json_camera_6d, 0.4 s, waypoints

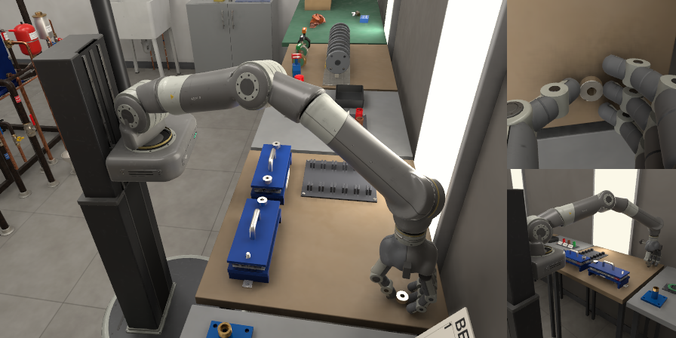R 340 282 907, 12 83 55, 93 9 -35, 24, tips 0 -25 176, 30 20 178, 0 23 179, -30 20 178. Base. Camera 1647, -5 -82 -58
{"arm": {"position": [0.340, 0.282, 0.907], "rotation": [0.335, -0.556, 0.760, 0.934, 0.090, -0.346], "gripper": 0.024, "thumb": [0.000, -0.025, 0.176], "index": [0.030, 0.020, 0.178], "middle": [0.000, 0.023, 0.179], "ring": [-0.030, 0.020, 0.178]}, "base": [0.000, 0.000, 0.000]}

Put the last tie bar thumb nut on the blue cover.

{"arm": {"position": [0.340, 0.284, 0.908], "rotation": [0.335, -0.556, 0.761, 0.934, 0.088, -0.347], "gripper": 0.008, "thumb": [0.000, -0.012, 0.171], "index": [0.030, 0.016, 0.176], "middle": [0.000, 0.015, 0.175], "ring": [-0.030, 0.016, 0.176]}, "base": [0.000, 0.000, 0.000]}
